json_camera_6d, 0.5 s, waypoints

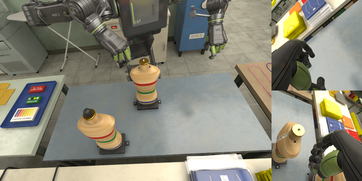R -57 -121 563, 10 61 79, 87 32 -36, 18, tips 15 29 124, 24 61 125, 6 64 126, -10 43 56, -22 42 51. L 364 -182 689, 12 61 79, 0 -79 61, 34, tips 16 -13 110, 15 -81 110, 6 -43 74, -10 -40 66, -22 -39 60. Base. Camera 738, -11 -61 -78
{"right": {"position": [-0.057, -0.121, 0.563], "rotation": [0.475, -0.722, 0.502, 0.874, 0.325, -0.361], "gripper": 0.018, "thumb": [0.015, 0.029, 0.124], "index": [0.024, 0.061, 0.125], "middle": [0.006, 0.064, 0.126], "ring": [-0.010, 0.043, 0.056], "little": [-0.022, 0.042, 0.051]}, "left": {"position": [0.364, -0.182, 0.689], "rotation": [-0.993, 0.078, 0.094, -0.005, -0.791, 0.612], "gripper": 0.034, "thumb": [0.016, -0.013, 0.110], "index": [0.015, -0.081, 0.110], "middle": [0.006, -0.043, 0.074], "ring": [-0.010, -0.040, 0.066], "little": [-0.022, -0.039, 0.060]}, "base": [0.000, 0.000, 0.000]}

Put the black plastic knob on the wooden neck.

{"right": {"position": [0.015, -0.156, 0.533], "rotation": [0.477, -0.723, 0.501, 0.873, 0.325, -0.363], "gripper": 0.003, "thumb": [0.015, 0.038, 0.122], "index": [0.023, 0.058, 0.124], "middle": [0.006, 0.056, 0.123], "ring": [-0.010, 0.043, 0.056], "little": [-0.022, 0.042, 0.051]}, "left": {"position": [0.366, -0.183, 0.690], "rotation": [-0.993, 0.078, 0.093, -0.005, -0.790, 0.612], "gripper": 0.033, "thumb": [0.016, -0.013, 0.110], "index": [0.015, -0.081, 0.111], "middle": [0.006, -0.043, 0.073], "ring": [-0.010, -0.040, 0.066], "little": [-0.021, -0.039, 0.059]}, "base": [0.000, 0.000, 0.000]}
